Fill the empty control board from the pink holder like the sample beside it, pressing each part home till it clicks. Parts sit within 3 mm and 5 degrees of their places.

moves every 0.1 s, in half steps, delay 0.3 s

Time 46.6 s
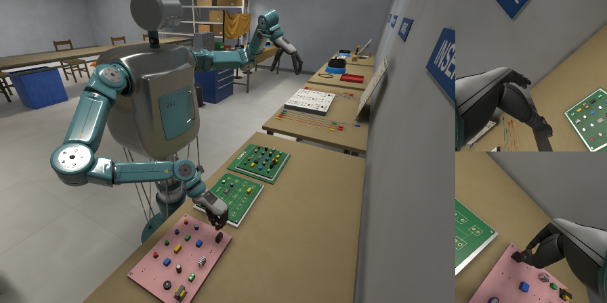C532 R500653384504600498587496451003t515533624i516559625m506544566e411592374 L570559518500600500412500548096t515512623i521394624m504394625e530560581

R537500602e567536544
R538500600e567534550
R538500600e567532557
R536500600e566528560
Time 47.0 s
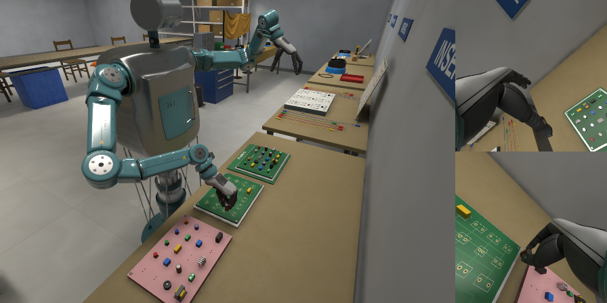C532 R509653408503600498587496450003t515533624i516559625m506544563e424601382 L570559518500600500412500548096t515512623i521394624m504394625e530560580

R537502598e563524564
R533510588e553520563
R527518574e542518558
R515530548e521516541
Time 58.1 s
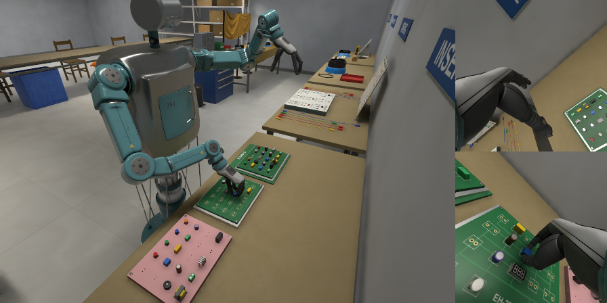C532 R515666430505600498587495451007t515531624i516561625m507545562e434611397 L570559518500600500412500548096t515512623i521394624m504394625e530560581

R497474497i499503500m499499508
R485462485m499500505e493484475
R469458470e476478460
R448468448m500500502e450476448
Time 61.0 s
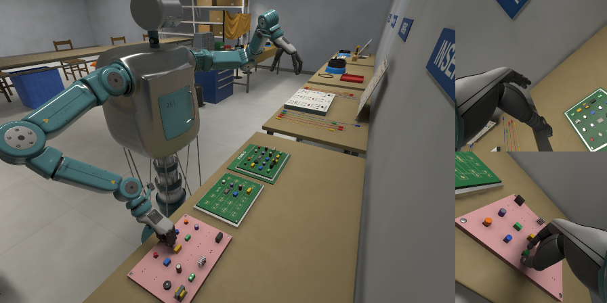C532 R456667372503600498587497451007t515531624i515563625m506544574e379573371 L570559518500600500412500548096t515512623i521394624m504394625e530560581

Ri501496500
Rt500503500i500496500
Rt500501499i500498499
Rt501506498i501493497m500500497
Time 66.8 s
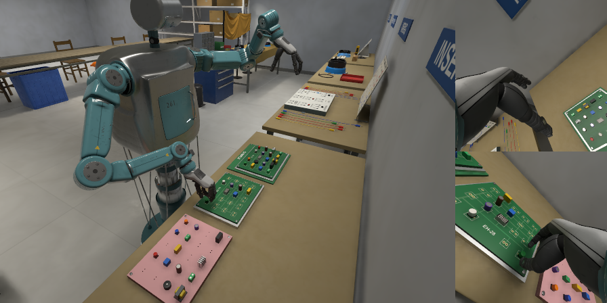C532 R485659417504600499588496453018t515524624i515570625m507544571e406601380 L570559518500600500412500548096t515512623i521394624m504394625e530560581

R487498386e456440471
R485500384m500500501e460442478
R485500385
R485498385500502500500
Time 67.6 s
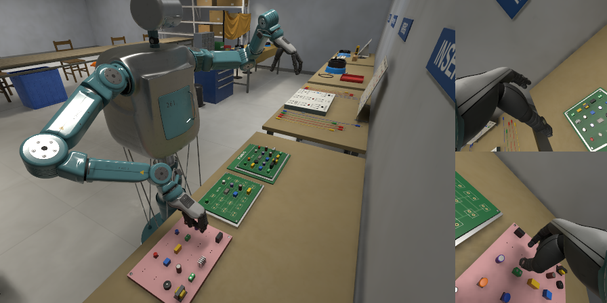C532 R480656373504600499588496452018t515524624i515571625m506543574e391578369 L570559518500600500412500548096t515512623i521394624m504394625e530559581

R486502388
R488508397498502501500
R490514412
R492528440
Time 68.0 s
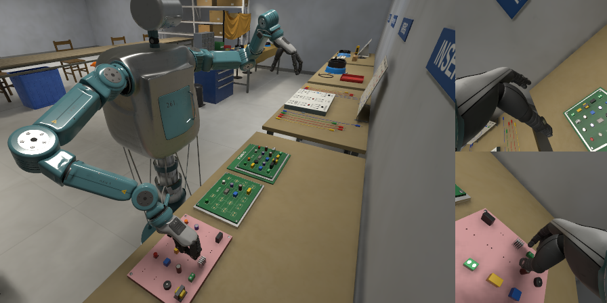C532 R476657346504600499588496452018t515524624i515571625m506543574e390574368 L570559518500600500412500548096t515512623i521394624m504394625e530559581

R495540467500500500500
R497538489
R499528498
R500514500
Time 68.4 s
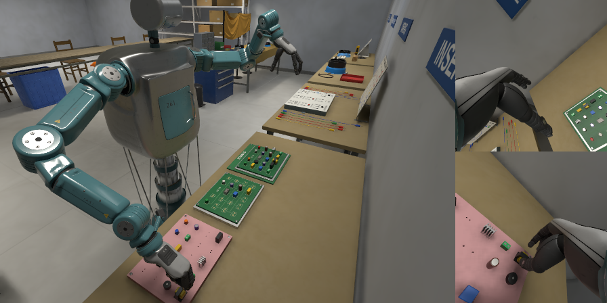C532 R475661333503600498587496451018t515524624i515571625m506543574e395576368 L570559518500600500412500548096t515512623i521394624m504394625e530559581

hold
R500502500
hold
hold
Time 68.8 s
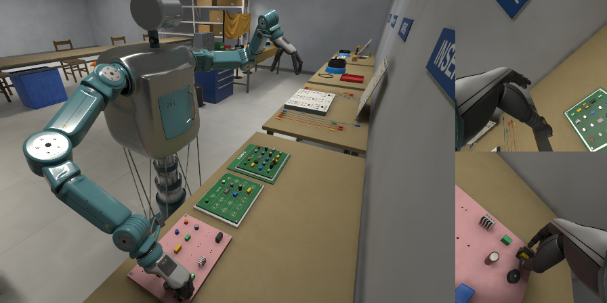C532 R475666332503600498587496451018t515524624i515571625m506543574e397578368 L570559518500600500412500548096t515512623i521394624m504394625e530559581

Rt500504500i500495500
R500502500
hold
Rt500498500i500495500
Ri500495500
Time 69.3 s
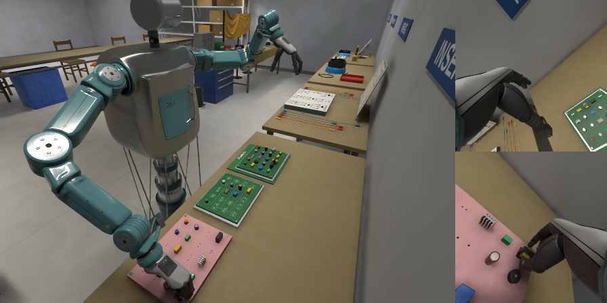C532 R475666332503600498587496451014t515526624i515568625m506543574e397579368 L570559518500600500412500548096t515512623i521394624m504394625e530559581

Ri500495500
Rt500504500i500497499
R500498500t501510498i501493497m500500497
R500488500t501514497i502489496
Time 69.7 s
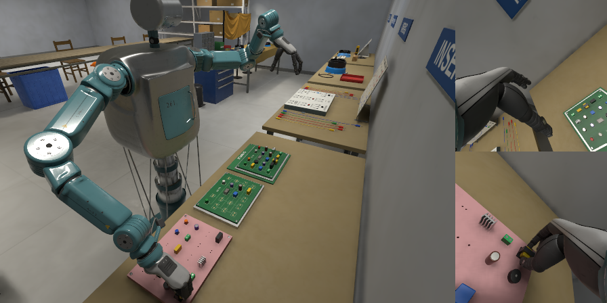C532 R475666332503600498587496451014t515525624i515564626m506543574e397579368 L570559518500600500412500548096t515512623i521394624m504394625e530559581

R501474502t501512497m500500497
R507454512t501512497i502488496m500500497
R515444529i501488497m500500497
R530450556m500500497e491480495
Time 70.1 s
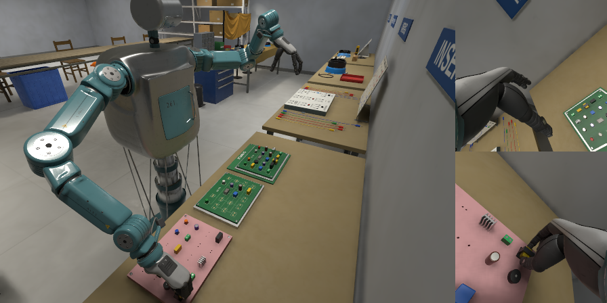C532 R475664332503600498587497451011t515527624i516563625m506543572e396577368 L570559518500600500412500548096t515512623i521394624m504394625e530559581

R543468581m500500497
R552486596
R553496598m500500497
R553500598
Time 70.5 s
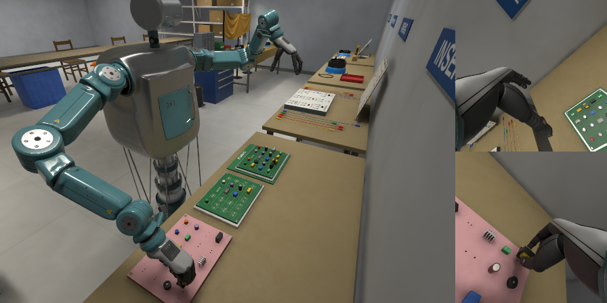C532 R480654343503600498587496451011t515527624i515563625m506544568e394574367 L570559518500600500412500548096t515512623i521394624m504394625e530559581

R551500598m500500497
R553500598e545534509
R553500598e553534511
R553500598m500501499
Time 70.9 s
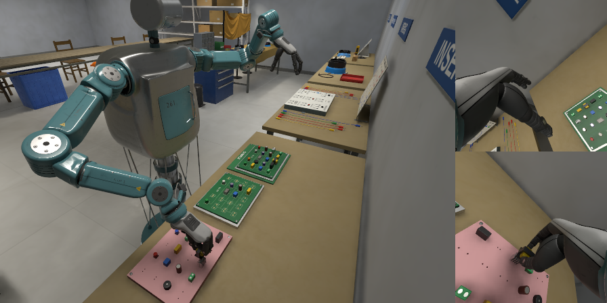C532 R490653360503600498587496451011t515527624i515563625m506544565e400581369 L570559518500600500412500548096t515512623i521394624m504394625e530559581

R551500598
R551500598
R551498598
R553500598e573536537
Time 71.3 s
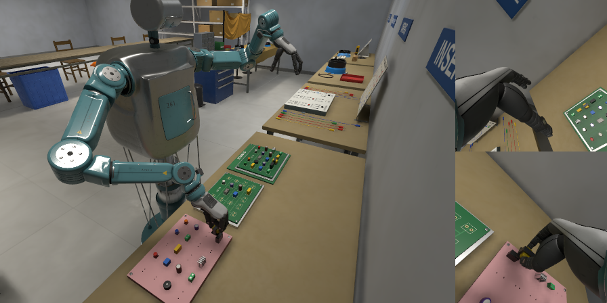C532 R501654381503600498587496451012t515527624i515563625m506544563e412589372 L570559518500600500412500548096t515512623i521394624m504394625e530560581

R553500598e575532542
R552500596e574530548
R550500595e570528553
R546508588e563524555
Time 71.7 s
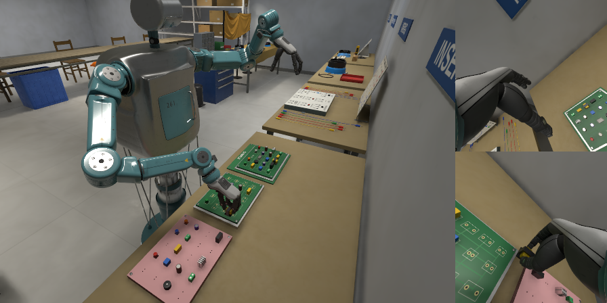C532 R512653401503600498587496451012t515527624i515563625m506544563e427597380 L570559518500600500412500548096t515512623i521394624m504394625e530560580

R539516574e551522554
R528530549e532518542
R513538527e515516529
R504534509e502512515
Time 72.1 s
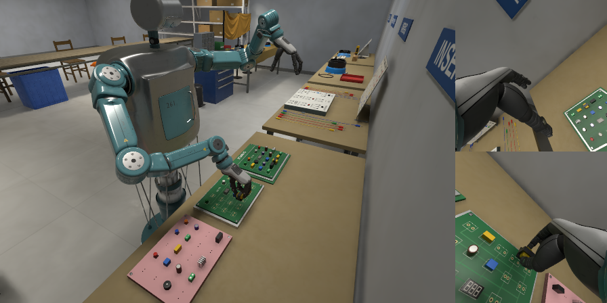C532 R523655422503600498587497451012t515527624i515563625m506544563e440602391 L570559518500600500412500548096t515512623i521394624m504394625e530559581

R501524502e498508508
R500514500501498498500
hold
hold
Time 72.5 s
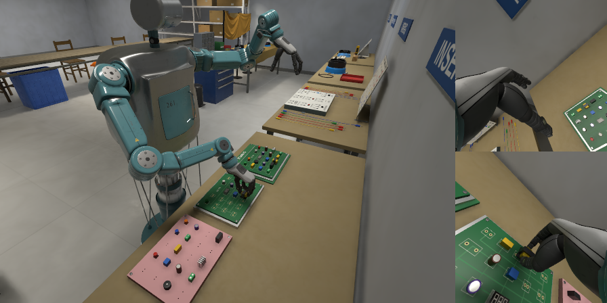C532 R525661425503600498587497451012t515527624i515563625m506544563e442605396 L570559518500600500412500548096t515512623i521394624m504394625e530559581

hold
hold
R502502501
R502504499501498502500
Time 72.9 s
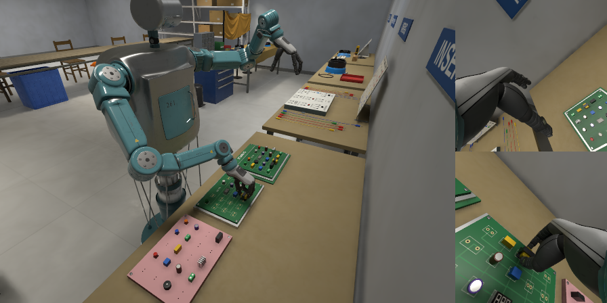C532 R525662425504600499587496452012t515527624i515563625m506544563e441605396 L570559518500600500412500548096t515512623i521394624m504394625e530559581

R500508500
R500506500500500500500
R499506502
hold
hold
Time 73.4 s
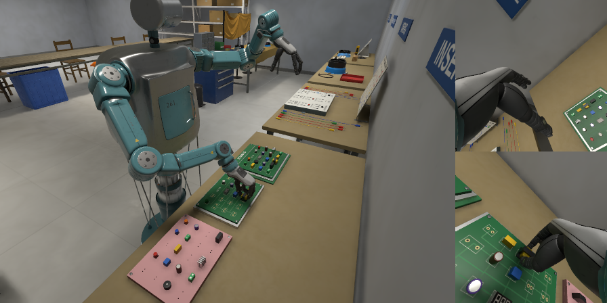C532 R525664425503600499588497452012t515527624i515563625m506544563e442605396 L570559518500600500412500548096t515512623i521394624m504394625e530559581

hold
R498500499t500506499i501494498
R498498501t499500500i500499500
Rt500499500i500501500
Rt500498500i500501500
Rt500498500i500502500
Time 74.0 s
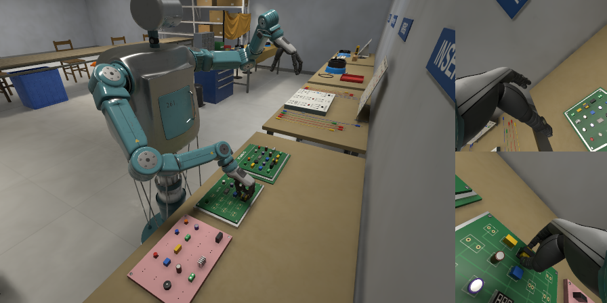C532 R525664425503600499588497452013t515526624i515563625m506544563e441605396 L570559518500600500412500548096t515512623i521394624m504394625e530559581

Rt500497500i500502500
Rt500498500i500503500
R500498500t501500500m500500501
R500488500i500503500m500499505
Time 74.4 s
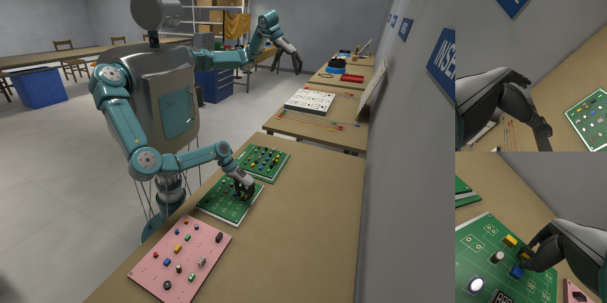C532 R525664426503600499588497452016t515524624i515566626m506544563e441605396 L570559518500600500412500548096t515512623i521394624m504394625e530559581

R497476495t500501500m500498507
R487466480i500502500m500498505
R472464459m500500506
R456476435m500501504e451478445
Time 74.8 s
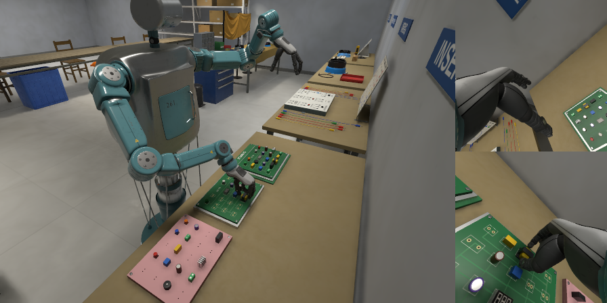C532 R524661425503600499588497452018t515524624i515569626m506543567e441605395 L570559518500600500412500548096t515512623i521394624m504394625e530559581

R444492420m500501504e434474440
R438500410e423472441
R436500409e419468448
R436500409e422464453
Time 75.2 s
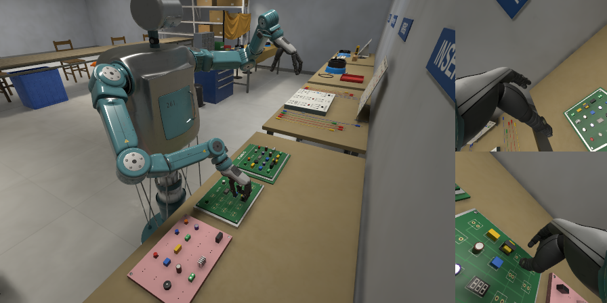C532 R516656413503600499588496452018t515524624i515570626m506543573e432600385 L570559518500600500412500548096t515512623i521394624m504394625e530560581

R438500410e422460459
R438502410500502500500e424458466
R438500410e427456471
R438500410e432452474
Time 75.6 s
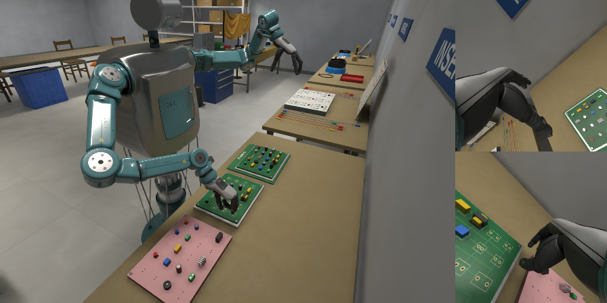C532 R503656394503600499588497452018t515524624i515570626m506543574e415593375 L570559518500600500412500548096t515512623i521394624m504394625e530560581

R438500410
R437500407
R436500409
R438500410
